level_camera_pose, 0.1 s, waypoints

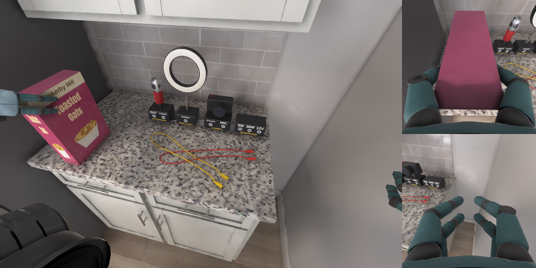R 448 333 197, 10 32 94, 99 -7 -8, 18, tips 19 -17 131, 19 17 131, -19 17 131, -19 -17 131. L -502 296 459, 19 55 81, 97 0 -23, 65, tips 18 41 131, 19 -41 131, -19 -41 131, -19 40 131. Base. Camera 555, 0 68 73, 100 0 0
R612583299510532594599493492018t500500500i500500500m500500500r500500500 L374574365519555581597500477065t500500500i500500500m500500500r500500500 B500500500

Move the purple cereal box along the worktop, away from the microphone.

R612583299510533594599493492018 L374574365519554582597500477071t500504500i500496500m500496500r500504500
